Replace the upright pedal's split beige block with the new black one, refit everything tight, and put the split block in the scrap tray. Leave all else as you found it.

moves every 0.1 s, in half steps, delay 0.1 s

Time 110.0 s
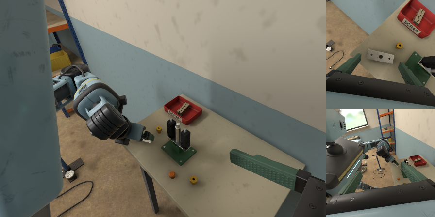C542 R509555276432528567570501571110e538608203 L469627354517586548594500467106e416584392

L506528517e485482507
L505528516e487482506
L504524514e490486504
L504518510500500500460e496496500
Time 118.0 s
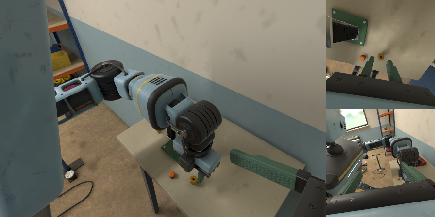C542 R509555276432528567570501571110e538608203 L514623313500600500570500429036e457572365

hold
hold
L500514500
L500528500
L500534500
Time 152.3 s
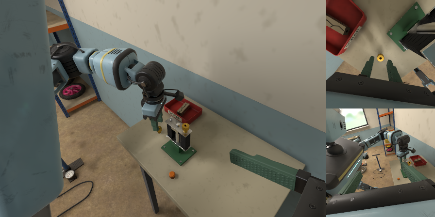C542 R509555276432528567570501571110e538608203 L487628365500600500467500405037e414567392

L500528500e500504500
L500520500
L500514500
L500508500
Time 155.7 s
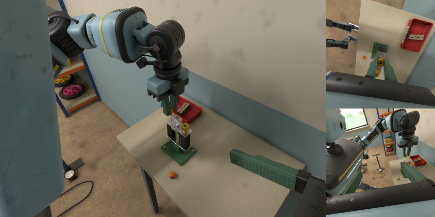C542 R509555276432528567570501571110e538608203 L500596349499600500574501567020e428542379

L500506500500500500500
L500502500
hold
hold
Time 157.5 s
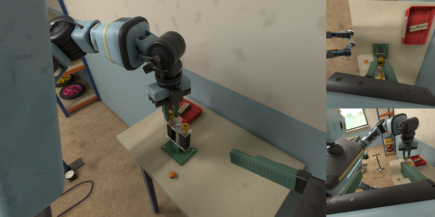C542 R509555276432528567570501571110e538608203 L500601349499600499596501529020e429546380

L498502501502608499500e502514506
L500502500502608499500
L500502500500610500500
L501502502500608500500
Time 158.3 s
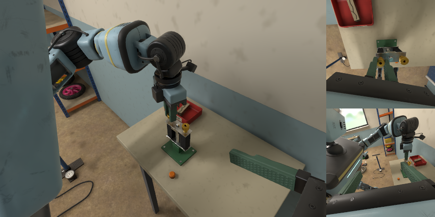C542 R509555276432528567570501571110e538608203 L500601349499600499522499402020e430553383

L501502502502608499500
L501502502502608499500
L501502502500610500500
L501502502500610500500e504506500
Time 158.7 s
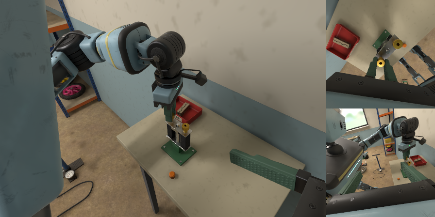C542 R509555276432528567570501571110e538608203 L500601349499600499434499424020e431557383

L501502502502608499500
L500502500502608499500
L500502500502610499500
L500502500502608499500
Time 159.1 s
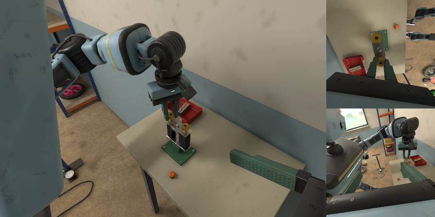C542 R509555276432528567570501571110e538608203 L500601349500600499401499487020e432559384

L500502500501608502500
L500502500501608502500e506508498
L500502500500608500500
L500502500500610500500
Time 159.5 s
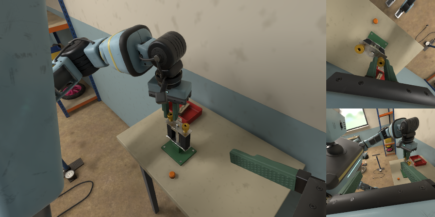C542 R509555276432528567570501571110e538608203 L500601349500600499430500571020e432561384

L500502500503608501500e502502499
L500502500502610499500
L500502500500608500500
L500502500501602502500
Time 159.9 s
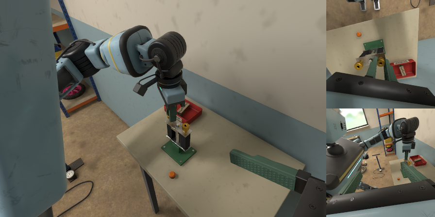C542 R509555276432528567570501571110e539608204 L500601349500600499505501600020e433563384

L498502501500564500500
hold
hold
hold
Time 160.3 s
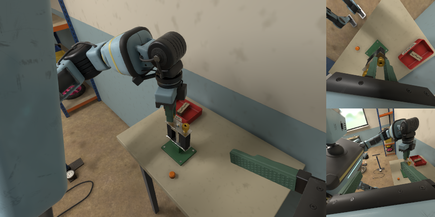C542 R509555276432528567570501571110e539608203 L500601349500600499532501595020e433564384

L498502501501452502510
L498502501500406500500e496488500
L500502500500390500500
L500498500500390500500
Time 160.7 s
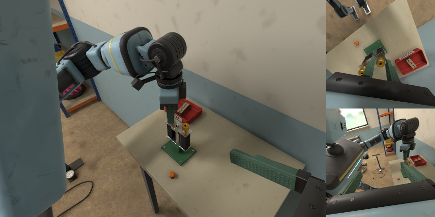C542 R509555276432528567570501571110e538608203 L500601349500600499478500598030e433562384

L500500500500388500500
L500498500500390500500e497488499
L500500500500390500500
L500500500499390498500
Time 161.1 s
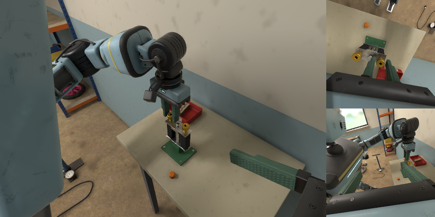C542 R509555276432528567570501571110e538607203 L500601349499600500418500558030e432560384

L500502500500390500500e494484499
L500498500500388500500
L501498497500390500500
L500498500499392498500
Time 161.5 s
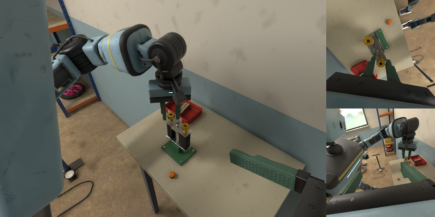C542 R509555276432528567570501571110e538608203 L500601349499600500402499478030e432558383

L500500500500390500500
L500500500500390500500e496484498
L500500500500390500500
L500500500500390500500
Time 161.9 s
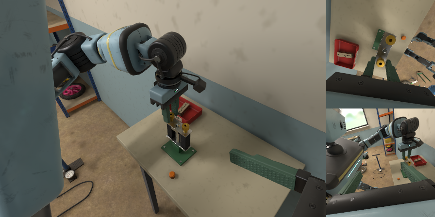C542 R509555276432528567570501571110e538608203 L500601349499600500451499413030e431555383

L500500500500390500500
L500500500500390500500e493482497
L500500500500390500500
L500498500500390500500
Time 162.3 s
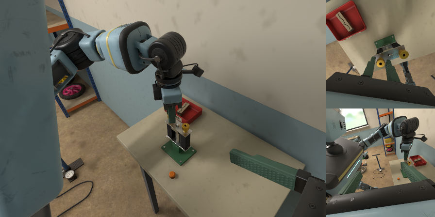C542 R509555276432528567570501571110e538608203 L500601349499600499542500409030e430552382

L500498500502390499500
L500500500500388500500e495482496
L500500500499390498500
L500498500499390498500
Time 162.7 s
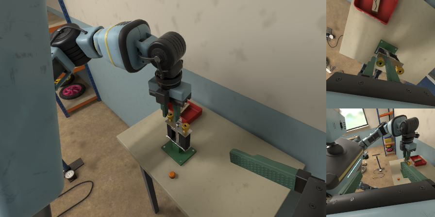C542 R509555276432528567570501571110e538608203 L500601349499600499592500460030e429548381

L500500500500390500500
L500500500500396500500e499478491
L502500499500424500500
L500500500500458500470
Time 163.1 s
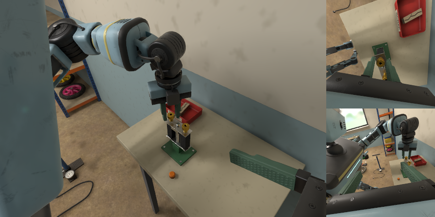C542 R509555276432528567570501571110e538608203 L500601349500600500593500537030e429545380

L500500500498494501500
L500500500500524500500
L500500500500562500500
L500500500500592500500
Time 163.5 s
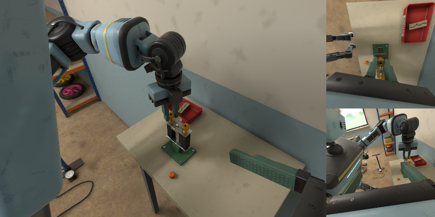C542 R509555276432528567570501571110e538608203 L500601349499600500597501525020e429546380

L500500500500606500500
L500500500500610500500e500512504
L501500502500608500500
L501500502500608500500
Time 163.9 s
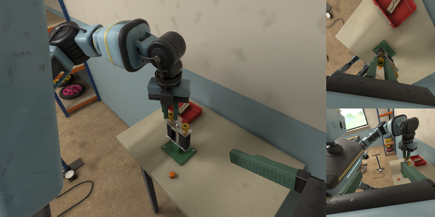C542 R509555276432528567570501571110e538608203 L500601349499600499590500456020e430549382

L501500502502610499500
L501500502502610499500
L501500502500610500500
L503500501502610499500e503506501
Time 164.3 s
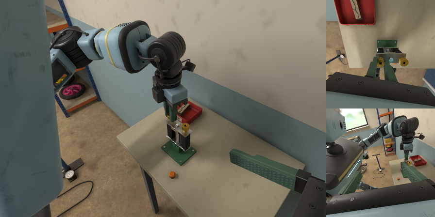C542 R509555276432528567570501571110e538608203 L500601349499600499518499402020e431554383

L502500499502608499500
L502500499500608500500
L502500499500610500500
L502502499502610499500
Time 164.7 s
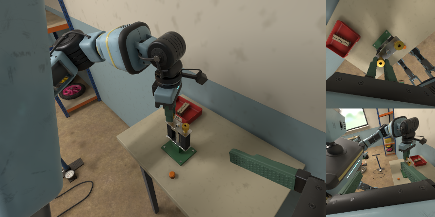C542 R509555276432529567570501571110e538608203 L500601349499600499449499414020e431556383

L502502499502610499500
L502502499500610500500e501510502
L502502499500610500500
L500502500502610499500
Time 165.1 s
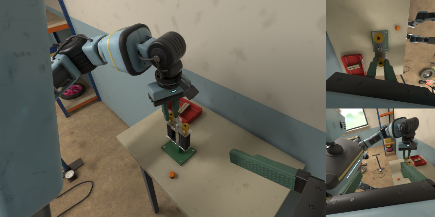C542 R509555276432529567570501571110e538608203 L500601349499600499400499490020e432559383

L500502500500608500500
L500502500500608500500e503508501
L500502500502610499500
L500502500500610500500
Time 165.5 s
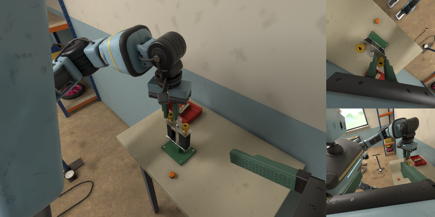C542 R509555276432528567570501571110e538608203 L500601349500600499426500567020e432561384

L500502500501608502500
L500502500503608501500e502502499
L500502500500608500500
L500502500500602500500
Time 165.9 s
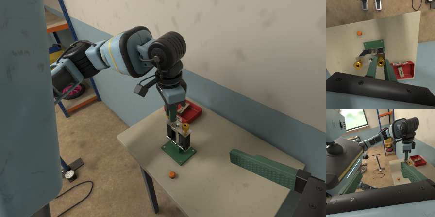C542 R509555276432528567570501571110e538608203 L500601349500600499488501599020e433563384

L498502501501564502500
hold
L498502501500504500500
hold
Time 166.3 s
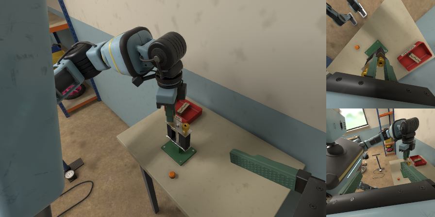C542 R509555276432528567570501571110e538608203 L500601349500600499527501596020e433564384

hold
L500502500500452500510
L500502500500406500500
L500502500500390500500e499488498
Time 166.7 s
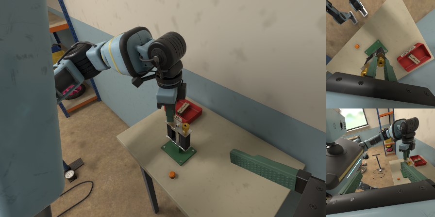C542 R509555276432528567570501571110e538608203 L500601349500600499503501600026e433564384

L500498500500390500500
L500498500500390500500
L500500500500390500500e497490499
L500500500500388500500
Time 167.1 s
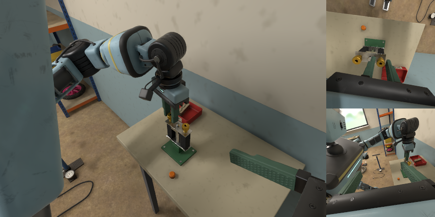C542 R509555276432528567570501571110e538608203 L500601349499600500421500562030e433561384

L500500500499390498500
L500500500499390498500e493484500
L500500500500390500500
L500498500500390500500
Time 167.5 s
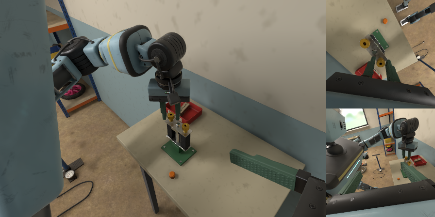C542 R509555276432528567570501571110e538608203 L500601349500600500400500492030e432558383

L500500500500390500500
L500500500500390500500
L500500500499392498500e494484499
L500500500499390498500
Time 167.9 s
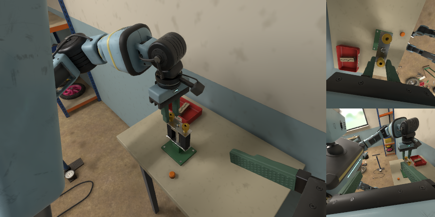C542 R509555276432528567570501571110e538608203 L500601349499600499438499422030e431556383

L500500500500388500500
L500500500500388500500
L500500500500390500500e495480496
L500500500500392500500
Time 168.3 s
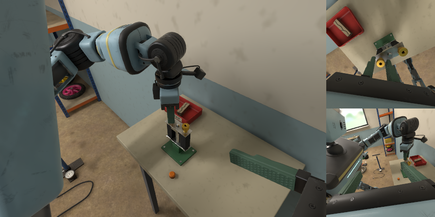C542 R509555276432528567570501571110e538608203 L500601349500600500518500402030e430553382

L501498497500392500500
L500498500500390500500
L500500500499390498500
L500500500499390498500e493484497
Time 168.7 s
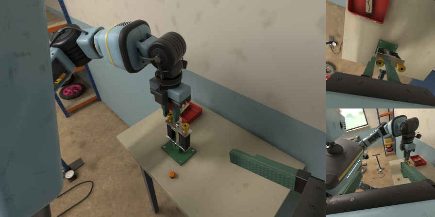C542 R509555276432528567570501571110e538608203 L500601349499600500585500447030e430550382

L500500500500390500500
L500500500500392500500
L500500500500396500500e497480492
L500500500498424501500
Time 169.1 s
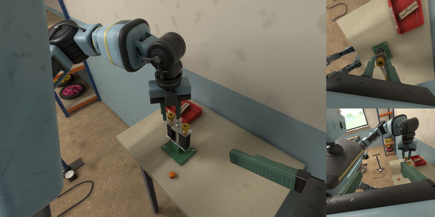C542 R509555276432528567570501571110e538608203 L500601349500600500596500527030e429546380

L500498500500458500470
L500500500500492500500
L500500500500524500500
L500500500500562500500
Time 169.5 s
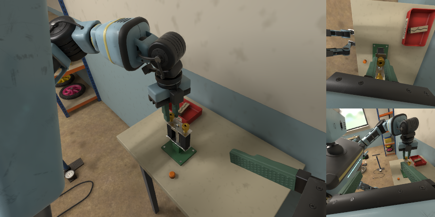C542 R509555276432528567570501571110e538608203 L500601349499600500588501548020e429545380

L500500500500594500500
L500502500500608500500
L500502500500610500500e502510503
L500502500500610500500
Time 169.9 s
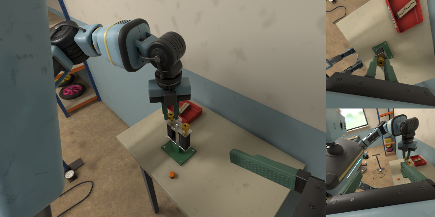C542 R509555276432528567570501571110e538608203 L500601349500600499596500470020e430549381

L501502502500610500500
L501502502500612500500
L501502502502610499500
L503502501502612499500
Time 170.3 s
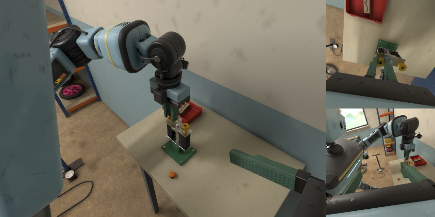C542 R509555276432528567570501571110e538608203 L500601349499600499551500414020e430553382

L502502499500612500500e506512501
L500502500501610502500
L500502500501610502500
L500502500500610500500
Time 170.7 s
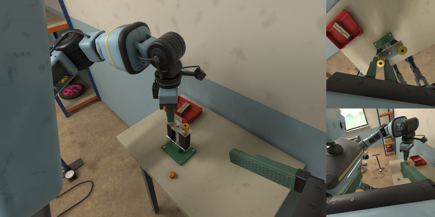C542 R509555276432528567570501571110e538608203 L500601349500600500471499404020e431556383

L500502500500612500500e501508502
L500502500500610500500
L500502500500610500500
L500502500501612502500
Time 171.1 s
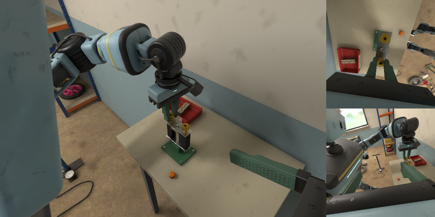C542 R509555276432528567570501571110e538608203 L500601349500600499409499458020e431558383

L500502500501610502500
L500502500500610500500e504508500
L500502500500610500500
L500502500500610500500
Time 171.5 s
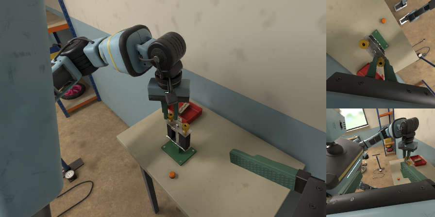C542 R509555276432528567570501571110e538608203 L500601349500600499408500539020e432561384

L500502500501610502500
L500502500501610502500e504508500
L500502500500610500500
L500502500500610500500
